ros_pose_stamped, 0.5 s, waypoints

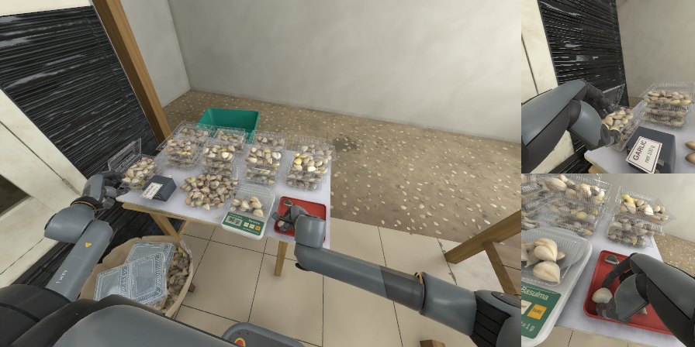R 503 37 19, 0 37 -93, 99 -15 -6, 16, tips 17 23 124, 25 69 125, 6 44 75, -13 41 67. L 424 613 147, 71 1 -71, -49 -71 -50, 32, tips 17 -22 124, 26 -70 125, 6 -71 125, -15 -71 121. Base. Head 16 46. Camera 127 22 660, 67 19 -72, 28 -96 0
right_pose: {position: {x: 0.5028, y: 0.0366, z: 0.0189}, orientation: {x: -0.750, y: -0.634, z: -0.121, w: 0.145}}
right_gripper: {position: 0.0164}
right_thumb: {thumb_x: 0.0171, thumb_y: 0.0235, thumb_z: 0.1235}
right_index: {index_x: 0.0255, index_y: 0.0686, index_z: 0.1249}
right_middle: {middle_x: 0.0056, middle_y: 0.0442, middle_z: 0.0751}
right_ring: {ring_x: -0.0131, ring_y: 0.0406, ring_z: 0.0667}
left_pose: {position: {x: 0.4236, y: 0.6133, z: 0.1465}, orientation: {x: -0.855, y: 0.348, z: -0.352, w: 0.151}}
left_gripper: {position: 0.0320}
left_thumb: {thumb_x: 0.0170, thumb_y: -0.0223, thumb_z: 0.1238}
left_index: {index_x: 0.0257, index_y: -0.0704, index_z: 0.1247}
left_middle: {middle_x: 0.0056, middle_y: -0.0710, middle_z: 0.1245}
left_ring: {ring_x: -0.0148, ring_y: -0.0714, ring_z: 0.1209}
base: {forward: 0.0000, left: 0.0000, turn_left: 0.000}
head: {pan: 0.279, tilt: 0.801}

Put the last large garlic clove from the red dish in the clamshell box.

right_pose: {position: {x: 0.5023, y: 0.0357, z: 0.0157}, orientation: {x: -0.750, y: -0.634, z: -0.117, w: 0.147}}
right_gripper: {position: 0.0000}
right_thumb: {thumb_x: 0.0168, thumb_y: 0.0307, thumb_z: 0.1237}
right_index: {index_x: 0.0248, index_y: 0.0615, index_z: 0.1251}
right_middle: {middle_x: 0.0056, middle_y: 0.0442, middle_z: 0.0752}
right_ring: {ring_x: -0.0132, ring_y: 0.0407, ring_z: 0.0663}
left_pose: {position: {x: 0.4242, y: 0.6134, z: 0.1461}, orientation: {x: -0.856, y: 0.348, z: -0.352, w: 0.151}}
left_thumb: {thumb_x: 0.0170, thumb_y: -0.0216, thumb_z: 0.1238}
left_index: {index_x: 0.0258, index_y: -0.0706, index_z: 0.1252}
left_middle: {middle_x: 0.0056, middle_y: -0.0715, middle_z: 0.1245}
left_ring: {ring_x: -0.0152, ring_y: -0.0718, ring_z: 0.1209}
head: {pan: 0.277, tilt: 0.801}
